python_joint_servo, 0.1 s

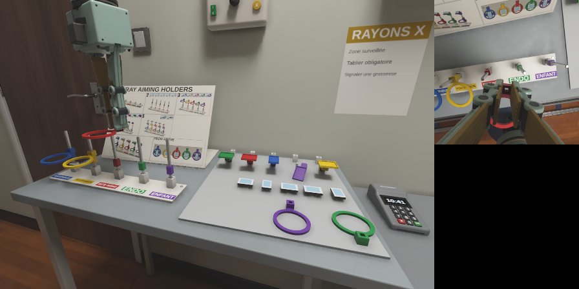R joints -1 14 132 -2 34 19, 532 -1 191, 0 -2 -100, -28 -96 2, 15. Torso joints 50. Camera 135 -400 284, 90 30 -31, 31 -95 -1
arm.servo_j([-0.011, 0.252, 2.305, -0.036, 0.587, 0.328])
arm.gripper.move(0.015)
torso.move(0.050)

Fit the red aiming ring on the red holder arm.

arm.servo_j([-0.055, 0.269, 2.292, 0.001, 0.573, 0.113])
arm.gripper.move(0.000)
